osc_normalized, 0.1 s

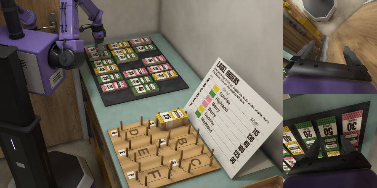R 479 -178 919, -1 -1 -100, 79 61 -2, 69. L 310 131 935, 0 0 -100, 26 97 0, 94. Base. Camera -955 -916 1831, 75 25 -62, 32 -95 0

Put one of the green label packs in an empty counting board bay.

[0.000, 0.000, 0.000, 0.000, 0.000, 0.000, -0.46, 0.000, 0.000, 0.000, 0.000, 0.000, 0.000, -1.00, 0.000, 0.000, 0.000]
